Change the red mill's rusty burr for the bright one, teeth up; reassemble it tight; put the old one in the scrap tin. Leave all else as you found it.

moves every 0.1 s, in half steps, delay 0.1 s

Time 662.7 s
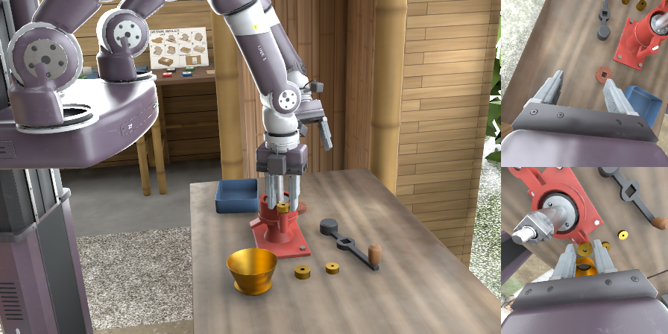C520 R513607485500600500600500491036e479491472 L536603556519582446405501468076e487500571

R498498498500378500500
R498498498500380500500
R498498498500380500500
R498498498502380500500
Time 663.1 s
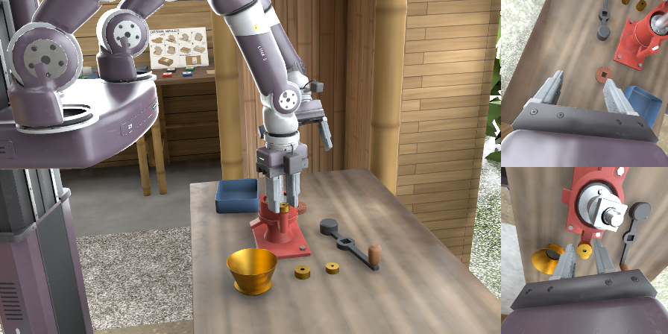C520 R513607485500600500570500571036e479490472 L536603556519582446405501468076e487500571

R498498498502380500500
R498498498500380500500
R498498498500380498500
R498500498500378498500
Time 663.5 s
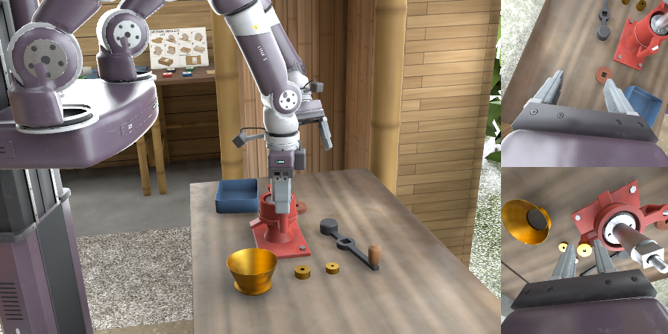C520 R513607484500600500501500600036e479490472 L536603556519582446405501468076e487500571

R498500498500378500500
R498498500500380500500
R498498498500380500500
R498498498500380500500
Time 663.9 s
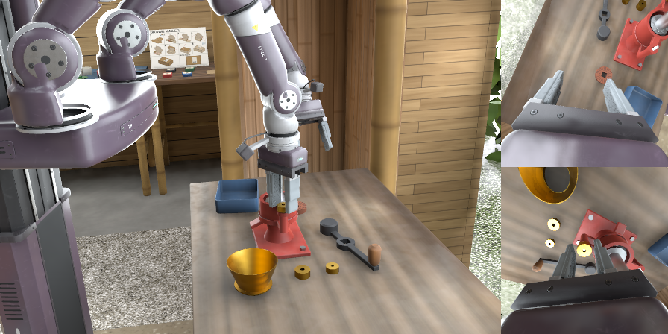C520 R513607485500600500417500555036e479491472 L536603556519582446405501468076e487500571

R498498498500380500500
R498498498502378498500
R498498498502378498500
R498498498500380500500
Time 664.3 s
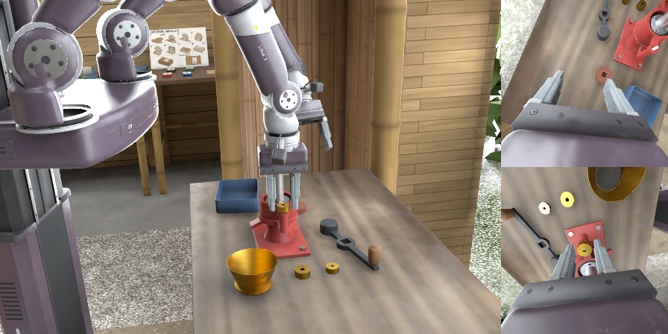C520 R513607485500600500402500481036e479490472 L536603556519582446405501468076e487500571

R498498498500380500500
R498498500500380500500
R498498498500380498500
R498498498502396498477
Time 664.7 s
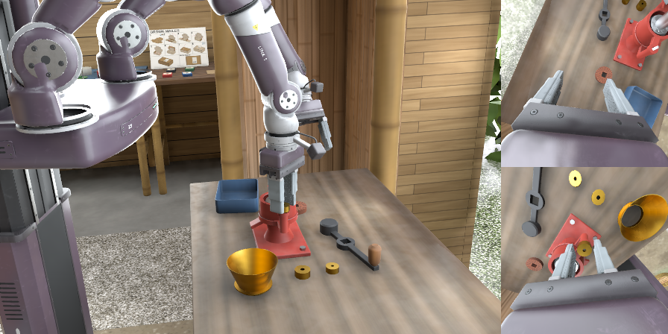C520 R513607485500600500462500408036e479490472 L536603556519582446405501468076e487500571

R498498498502476500500
R498500498500566500500
R498500498498612500500
R498500498500622500500
